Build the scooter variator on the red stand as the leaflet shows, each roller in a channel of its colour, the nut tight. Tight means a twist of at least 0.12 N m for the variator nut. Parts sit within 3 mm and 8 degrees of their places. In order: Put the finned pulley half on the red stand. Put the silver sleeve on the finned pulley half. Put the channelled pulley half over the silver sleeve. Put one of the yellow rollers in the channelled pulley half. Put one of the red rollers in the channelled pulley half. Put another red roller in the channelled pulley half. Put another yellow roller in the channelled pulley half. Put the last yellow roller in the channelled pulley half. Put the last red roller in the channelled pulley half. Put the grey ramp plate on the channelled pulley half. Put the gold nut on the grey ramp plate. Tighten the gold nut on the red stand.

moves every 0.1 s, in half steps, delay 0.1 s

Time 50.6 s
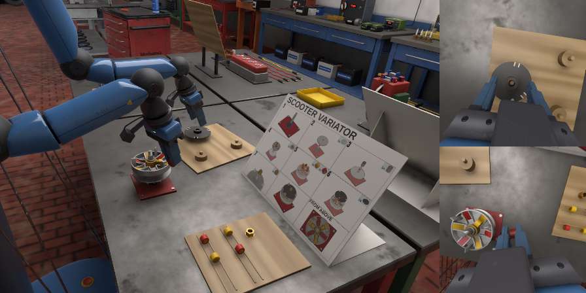C530 R473618443519596520575499434014e400575381 L486635538529594519555500416060e396571495

R446492597499484504500
R449496594500486503500
R459514574500488503500
R471534551500490503500
R485540529
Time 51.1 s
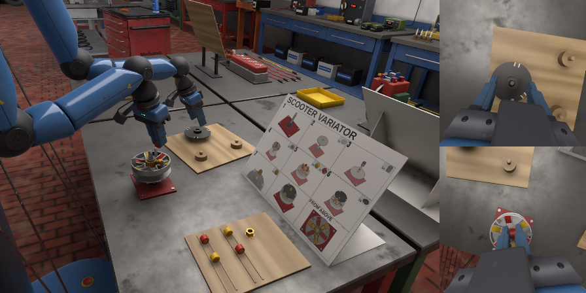C530 R461621464514597521583500444014e405574388 L486635538529594518555500416060e396571495

R496536509
R500522500
hold
R498500499
hold
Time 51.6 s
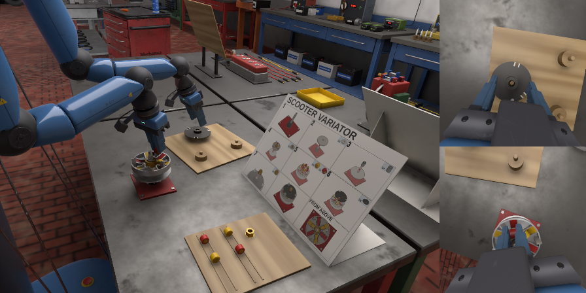C530 R460626465514597521583501444014e405574388 L486635538529594518555500416060e396571495

R500502500
R501510498500504500500
R502518497500508497500
R501518498500508497500
R500516500
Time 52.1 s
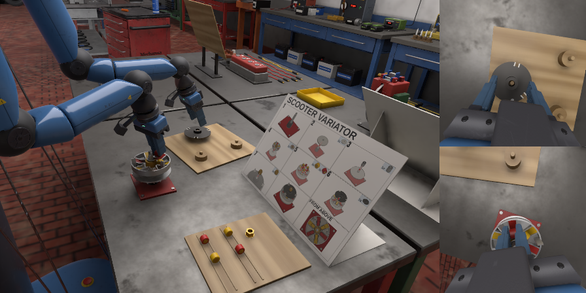C530 R461629465516597520580499441014e405574388 L486635538529594518555500416060e396571495

R500514500
R500512500500500500510
R500508500500500500504
hold
hold
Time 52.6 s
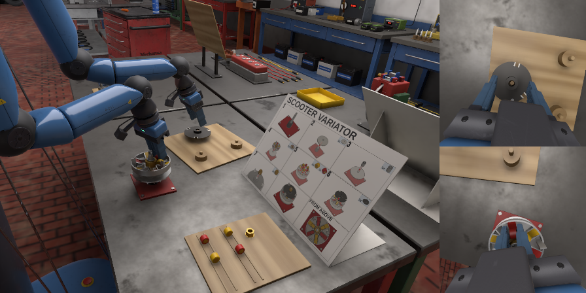C530 R461632465516597520580499440024e405574388 L486635538529594518555500416060e396571495

hold
hold
hold
hold
R500482500
R500464500
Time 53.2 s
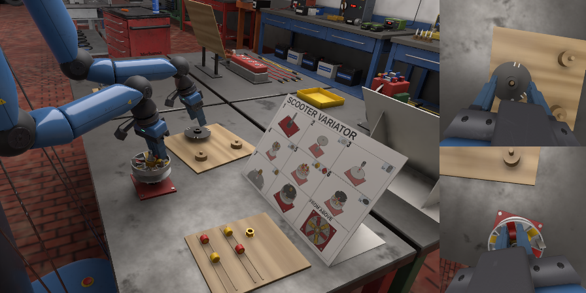C530 R461631465516597520580499440018e405574388 L486635538529594518555500416060e396571495

R500450500
R505446494500502500503
R523458467500506500500
R543476437501510498506
R557496418501514498500
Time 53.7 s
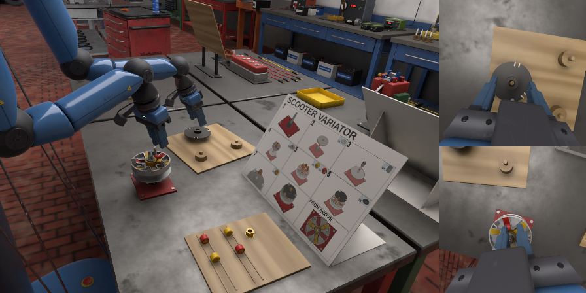C530 R466619458517596520578499437018e404575386 L486635538529594518555499416060e396571495

R563510407501516498510
R567516402502516497500
R567518402502516497503
R565518404502516497500
R567518405501516496504
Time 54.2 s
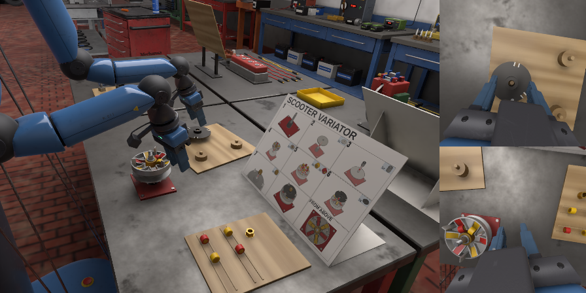C530 R484623431522595520567500426031e401575382 L486635538529594518555499416060e396571495

R565518404501518496500
R568516404501518496504
R568518404501516496500
R565518404501516496503
R565518404501516498500
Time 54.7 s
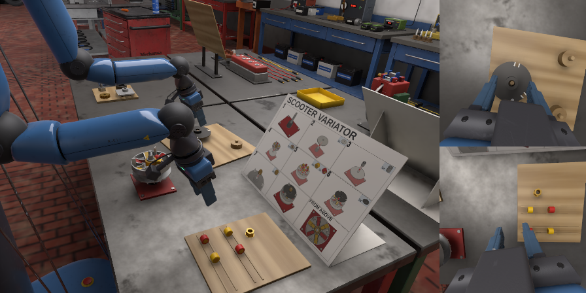C530 R502628405528594518555500416042e407575382 L486635538529594518555499416060e396571495

R566520407501516498500
R554534426501514496500
R540548447500510497500
R525544474
R510534493498502499503
